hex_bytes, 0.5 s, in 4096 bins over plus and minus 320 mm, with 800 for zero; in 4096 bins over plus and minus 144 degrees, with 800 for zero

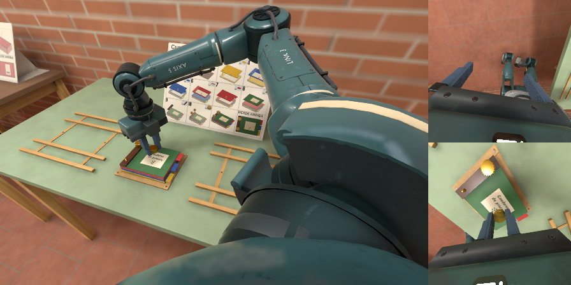R -181 385 389, 1 100 0, 65 0 76, 24. L -390 145 -149, 0 100 0, 59 0 81, 110. Base. Head -54 43. Camera 466, 0 68 73, 100 0 0

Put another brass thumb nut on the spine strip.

9386D08167FE8096D0DFC800800800800800800000800800800800800
